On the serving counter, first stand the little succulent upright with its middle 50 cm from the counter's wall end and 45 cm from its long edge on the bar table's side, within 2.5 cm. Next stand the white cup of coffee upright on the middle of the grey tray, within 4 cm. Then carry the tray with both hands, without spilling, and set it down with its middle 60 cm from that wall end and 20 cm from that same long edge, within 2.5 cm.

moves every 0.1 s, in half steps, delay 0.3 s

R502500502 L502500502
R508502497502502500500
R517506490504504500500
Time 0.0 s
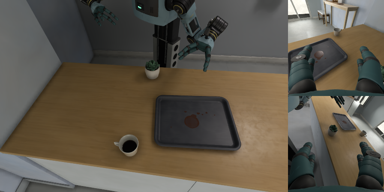C550 R439614494562550440453463420112t519434631i519566631m481566631r481434631e404610599 L550624403439540431424495564112t519566631i519434631m481434631r481566631e578651499

R535516476510508501500
R556526462516514502500
R576536448522518504500
R591542438526522505500
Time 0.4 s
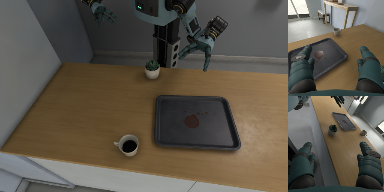C550 R441615492561551440451465420112t519434631i519566631m481566631r481434631e403611597 L550624403439540431424495564112t519566631i519434631m481434631r481566631e578651499

R602546431528524505500
R606548429530526505500
R609548427530528505500
R609550427529528507500
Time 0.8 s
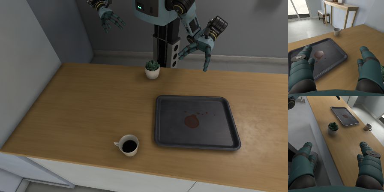C550 R451621484555559441445473421112t519434631i519566631m481566631r481434631e401616587 L550624403440540431424495564112t519566631i519434631m481434631r481566631e578651499

R609550427529528507500
R607550427529528507500
R606550429530528505500
R606550429530528505500
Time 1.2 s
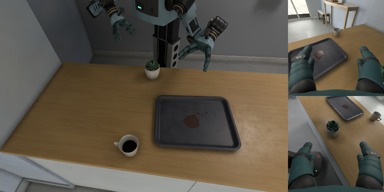C550 R470630471545571445433485427112t519434631i519566631m481566631r481434631e403624556 L550624403440540431424495564112t519566631i519434631m481434631r481566631e578651499

R604548433528526505500
R597546438526524505500
R582538449522520504500
R563530461516516504500
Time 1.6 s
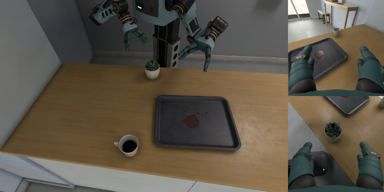C550 R484637461536579451425494434112t519434631i519566631m481566631r481434631e411625537 L550624403440540431424495564112t519566631i519434631m481434631r481566631e578651499

R541520476510510503500
R521510488
hold
hold
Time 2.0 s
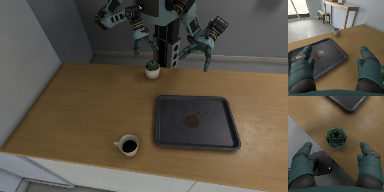C550 R496644453529586458418499442112t519434631i519566631m481566631r481434631e424625521 L550624403439540431424495564112t519566631i519434631m481434631r481566631e578651499

L500498502
hold
hold
hold
hold
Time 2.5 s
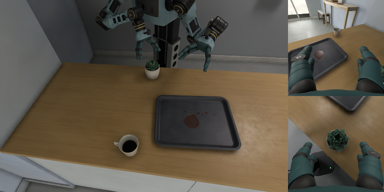C550 R498644451528586458418500443112t519434631i519566631m481566631r481434631e427624519 L550624403439540431424495564112t519566631i519434631m481434631r481566631e578651499

R499498506
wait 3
R500502502t500501500i500499500m500499500r500501500
R504514498500506500500
R507532491500510500500
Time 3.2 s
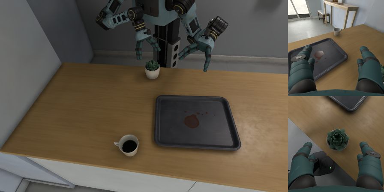C550 R498644452528586458418500443112t519434631i519566631m481566631r481434631e427624519 L550624403439540431424495564112t519566631i519434631m481434631r481566631e578651499

R516558480500516500500
R522582468500518500500
R524590464500516500500
R524586464e533520496
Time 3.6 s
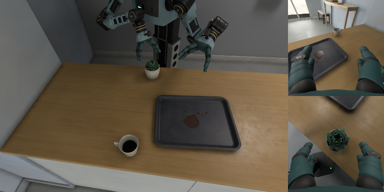C550 R498647451527587458416500446112t519435631i519565631m481565631r481435631e427625519 L550624403439540431424495564112t519566631i519434631m481434631r481566631e578651499

R519570470
R515556477
R510536485
hold
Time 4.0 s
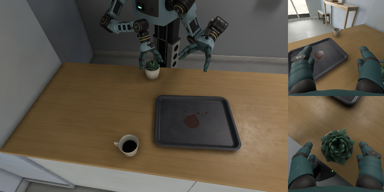C550 R502662444523587456412500453112t519435631i519565631m481565631r481435631e434629518 L550624403439540431424495564112t519566631i519434631m481434631r481566631e578651499

hold
hold
hold
hold
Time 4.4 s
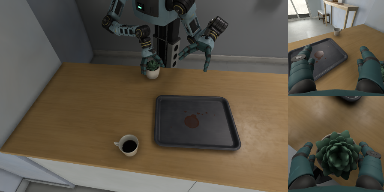C550 R504667442523587456412500453112t519435631i519565631m481565631r481435631e436630518 L550624403439540431424495564112t519566631i519434631m481434631r481566631e578651499

Rt500505500i500495500m500495500r500505500
hold
Rt500504500
Rt500504500i500496500m500496500r500504500
Rt500504500i500496500m500496500r500504500
Rt500504500i500496500m500496500r500504500
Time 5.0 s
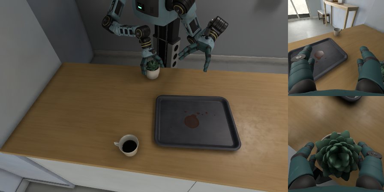C550 R504667442523587456412500453100t519442631i519558631m481558631r481441631e436630518 L550624403439540431424495564112t519566631i519434631m481434631r481566631e578651499

Rt500504500i500496500m500496500r500504500
Rt500504500i500496500m500496500r500504500
Rt500504500i500496500m500496500r500504500
Rt500504500i500496500m500496500r500504500
Rt500504500i500502500m500496500r500504500
Rt500504500m500496500r500504500
Rt500504500m500501500r500504500
Rt500504500r500504500
Rt500504500r500504500
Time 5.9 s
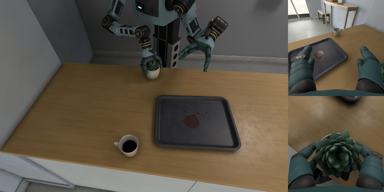C550 R504667442523587456412500453086t519450631i519552631m481551631r481449631e436630518 L550624403439540431424495564112t519566631i519434631m481434631r481566631e578651499

Rt500504500r500504500
Rt500499500i500501500r500504500
Rm500501500r500504500
Rt500501500i500499500m500499500r500501500
Rt500507500i500491501m500491501r500509500
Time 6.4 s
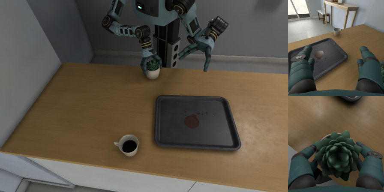C550 R504667442523587456412500453084t519455631i519555632m481552631r481454631e436630518 L550624403439540431424495564112t519566631i519434631m481434631r481566631e578651499

Rt500513499i500482501m500482501r500517499
Rt500514499i500478501m500477500r500522498
Rt500513499i500482501
R500498504
hold
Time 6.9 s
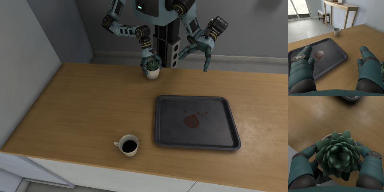C550 R504667442523587456412500453077t519457631i519551632m481550632r481457631e436630518 L550624403439540431424495564112t519566631i519434631m481434631r481566631e578651499

hold
R498486502500504500500
R494470499500506500500
R481448492498512500500
R464436482498518500500
R433438465498524500500
R407452448500528500500e477470491
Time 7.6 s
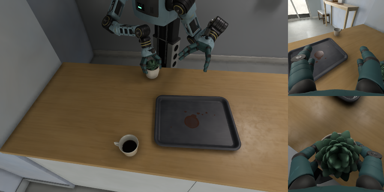C550 R503664441522587456410500456077t519457631i519551632m481550631r481457631e436630517 L550624403439540431424495564112t519566631i519434631m481434631r481566631e578651499

R386470435500530500500e474472495
R375484430500530500500e476474495
R371494427498530500500e480478496
R371502427498530500500e487478494
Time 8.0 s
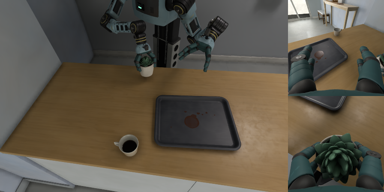C550 R490656434516587453405500468072t519460631i519548632m481551631r481456631e433626516 L550624403439540431424495564112t519566631i519434631m481434631r481566631e578651499

R379516432498528502500e495482491
R390530440498526502500e503488490
R418540457500518502500e507494493
R449544474500512502500
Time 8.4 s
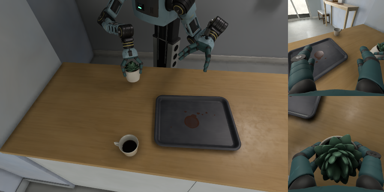C550 R473656423510587451402501482072t519460631i519548632m481551631r481456631e430623516 L550624403439540431424495564112t519566631i519434631m481434631r481566631e578651499

R475542489
R490536499
hold
R498510504
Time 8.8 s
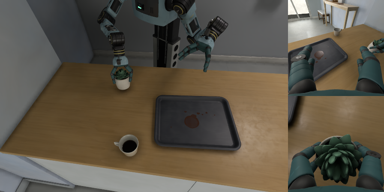C550 R460663416505587451400500492072t519460631i519548632m481551631r481456631e431622515 L550624403439540431424495564112t519566631i519434631m481434631r481566631e578651499

hold
hold
hold
R500506502t500505500i500493501m500489501r500511500
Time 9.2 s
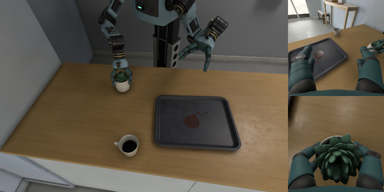C550 R459666415504587451400500492072t519460631i519548632m481551631r481456631e432623515 L550624403439540431424495564112t519566631i519434631m481434631r481566631e578650499

Rt499500500i500501500m500501500r500501500
Rt500498500i500502500m500502500r500498500
Rt500496500i500504500m500504500r500496500
R500498504498500500500t500485500i500510500m500509500r500490500
Rt500476500i500516499m500513500r500480500
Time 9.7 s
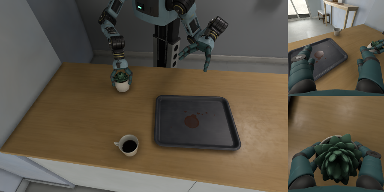C550 R459667415504587451400500492074t519459631i519550632m481553631r481455631e432623515 L550624403439540431424495564112t519566631i519434631m481434631r481566631e578651499

Rt499482501m500510500
Rt499489499i500507499
hold
Ri500499500r500499500
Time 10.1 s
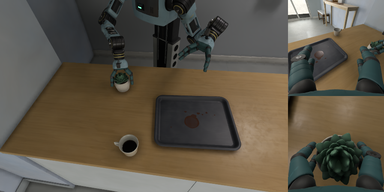C550 R459667415504587450400500492106t519440632i519563632m481563631r481441632e432623515 L550624403439540431424495565112t519566631i519434631m481434631r481566631e578651499

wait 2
R500492504502500500500 L495496489500500498500
R499482506504500500500 L487494472502500496500
R499464508510502501500 L474490445505502494500
R499450512514502502500 L463486419507502493500
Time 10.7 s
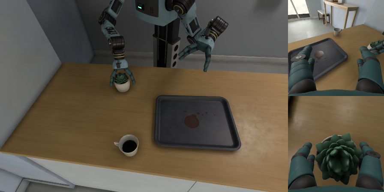C550 R459667415504587450400500492112t518434631i519566631m481566631r481434631e432623515 L550624403439540431424495564112t519566631i519434631m481434631r481566631e578651499

R494438517516502502500 L449482398509502491500
R489430523518502500500 L438478385509502487500
R485428530518502500500 L431476382509502487500
R480426534516502500500e481460492 L423474381510502485500e521432343
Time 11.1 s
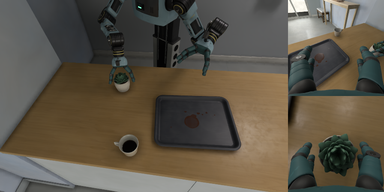C550 R459660417503590456400500493112t518434631i519566631m481566631r481434631e432620513 L545623391440545434424495565112t519566631i519434631m481434631r481566631e585648485

R474428539514502502500 L416474384512502485500
R469428543512502501500 L412472388512504485500
R465432546510502501500 L407474393510504485500
R463436548510500501500 L405474397510502485500
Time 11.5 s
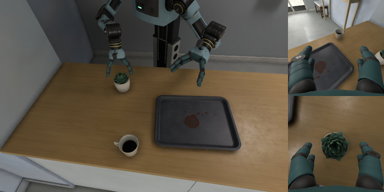C550 R456651421502593463400500494112t518434631i519566631m481566631r481434631e430616512 L535620374442552438426496567112t519566631i519434631m481434631r481566631e589642467

R463442546 L408474407507502487500e480374389
R463448544506500501500 L414476418507500489500e466380404
R463452544 L422478423507500489500e435420416
R461452546 L418478425507498489500e392456420
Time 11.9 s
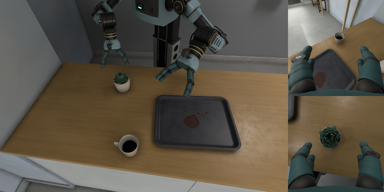C550 R450639428501595468400500495112t518434631i519566631m481566631r481434631e424611514 L517616355445562444428498569112t519566631i519434631m481434631r481566631e588620439

R461452548 L408474425507500489500e357478424
R458454550 L395472432507502489500
R461460546 L392470442507504489500
R467468541502500500500 L408472460505504490500
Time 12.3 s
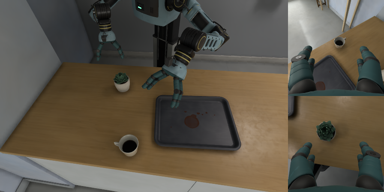C550 R445632435501595469400500495112t518434631i519566631m481566631r481434631e418609518 L505614343449568447427498568112t519566631i519434631m481434631r481566631e575611427

R477476530 L430478474503504492500
R488484519 L459484487
hold
hold
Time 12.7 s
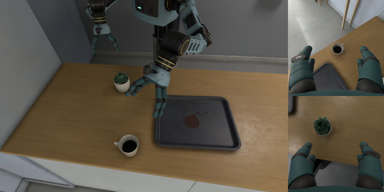C550 R439626441501595470400500495112t518434631i519566631m481566631r481434631e414609521 L491611334452573451428499570112t519566631i519434631m481434631r481566631e554605419

R500498504 L498496504
hold
hold
hold
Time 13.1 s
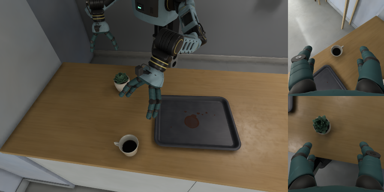C550 R438625441501595470400500495112t518434631i519566631m481566631r481434631e414608522 L488610333452573452429500570112t519566631i519434631m481434631r481566631e551603419

hold
L501496506
hold
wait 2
R500500504 L499498506
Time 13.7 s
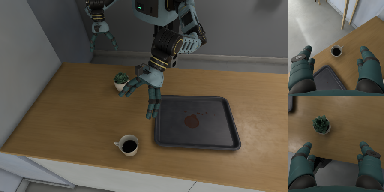C550 R438625441501595470400500495112t518434631i519566631m481566631r481434631e414608522 L488610333452573451429500570112t519566631i519434631m481434631r481566631e551603419

R500506504e500504500 L499506506e496508500
R500520504e500518498 L502518504e496522500
R500536504e500534498 L502534504e494538499
R500552504e500550498 L500550504e496552500
R500566504e502562500 L500564504e498562502
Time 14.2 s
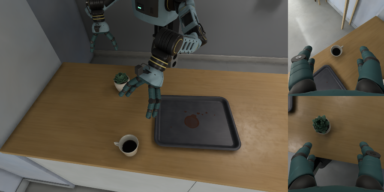C550 R438627441501595470400500495112t518434631i519566631m481566631r481434631e413609522 L488611334452573451429500570112t519566631i519434631m481434631r481566631e551605419

R500568504e502564500 L500568504e498564502
R500564504e502560500 L502564504e498560500
R500558504e502556498 L502560504e498558500
R500556504e502556498 L500556504e496556500
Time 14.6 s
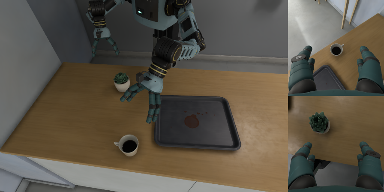C550 R438636442501595470400500495112t518434631i519566631m481566631r481434631e413618522 L488620333452573451429500570112t519566631i519434631m481434631r481566631e551614419

R500556502e502556498 L500556504e496556500
R500556502e502556498 L500554504e496556500
R502554502e502554498 L500552504e496554500
R502552504e502552498 L500550504e496552500
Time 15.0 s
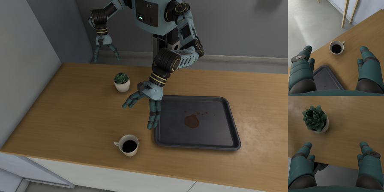C550 R438644442501595470400500495112t518434631i519566631m481566631r481434631e413625522 L488629333452573451429500570112t519566631i519434631m481434631r481566631e551620419

R502550504e500550498 L500548504e496550500
R500552504e500552498 L500550504e494554499
R500550504e502554496 L502550504e494554499
R500544502e503550494 L502542504e492550499
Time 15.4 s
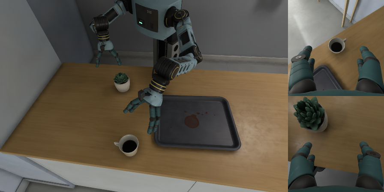C550 R438653441501595470400500495112t518434631i519566631m481566631r481434631e413634522 L488638333452573451429500570112t519566631i519434631m481434631r481566631e551629419

R500530502e503536494 L502528504e492536499
L500514504
R500504504 L500504504
hold
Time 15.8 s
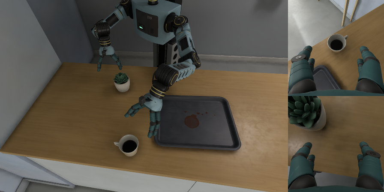C550 R438661441501595470400500495112t518434631i519566631m481566631r481434631e413642522 L488645333452573451429500570112t519566631i519434631m481434631r481566631e551638419

hold
hold
L496508500t500499500i500501500m500501500r500499500
L491520493t500495501i500507502m500507502r500493502
L482540484500498500500t500499500i500501500m500501500r500499500
